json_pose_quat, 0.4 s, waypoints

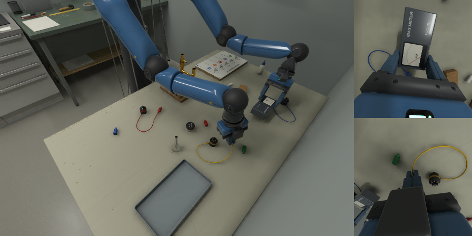R 674 -93 909, 8 18 -98, -39 -90 -20, 6. L 665 217 923, 2 -34 -94, -100 -6 0, 66. Base. Camera 819 -519 1470, -49 46 -74, 68 73 1
{"right": {"position": [0.674, -0.093, 0.909], "rotation": [0.098, -0.974, 0.203, -0.022], "gripper": 0.006}, "left": {"position": [0.665, 0.217, 0.923], "rotation": [0.119, 0.718, -0.675, 0.126], "gripper": 0.066}, "base": [0.000, 0.000, 0.000]}

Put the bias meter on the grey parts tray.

{"right": {"position": [0.661, -0.095, 0.949], "rotation": [0.098, -0.974, 0.201, -0.020], "gripper": 0.000}, "left": {"position": [0.652, 0.217, 0.965], "rotation": [0.120, 0.721, -0.670, 0.128], "gripper": 0.056}}
